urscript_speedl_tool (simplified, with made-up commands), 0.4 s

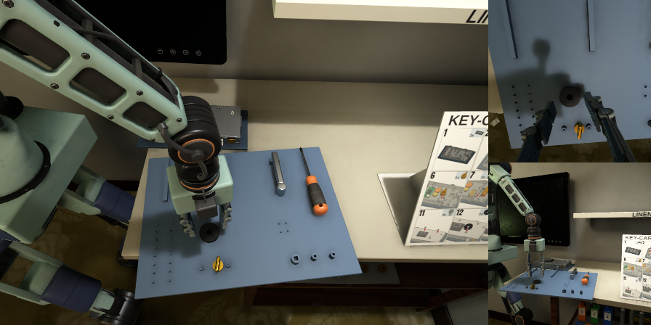R -58 549 245, 0 100 0, 96 0 28, 53. Base. Camera 613, 2 81 59, 100 -3 0

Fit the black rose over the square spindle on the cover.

speedl(in_tool([0.005, 0.003, 0.062, 0.00, 0.00, 0.00]), a=5)
rq_move(156)
set_base([0.000, 0.000, 0.000])
